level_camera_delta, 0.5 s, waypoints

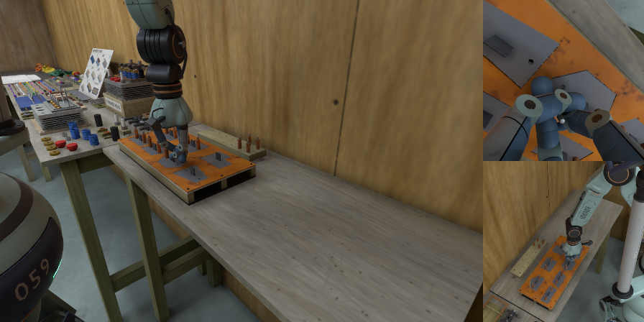R -158 272 604, 0 100 1, -79 0 62, 27, tips 0 15 136, -27 5 130, 3 -23 134. Base. Camera 289, -1 42 91, 100 2 0

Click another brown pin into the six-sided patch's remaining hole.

R501502501500499500520t500511493i497478488m528505483 B501500500
